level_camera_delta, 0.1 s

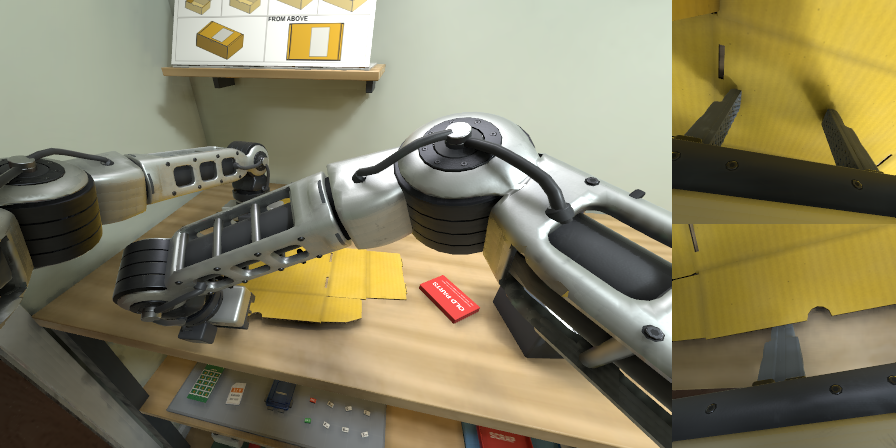R -171 381 279, 3 91 41, 100 1 -8, 0. L -164 381 443, -1 99 -15, 100 0 -5, 84. Base. Head 0 34. Camera 1197, 0 56 83, 100 0 0

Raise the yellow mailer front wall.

R511487515505501499500 L499516494496500501501 B500500500
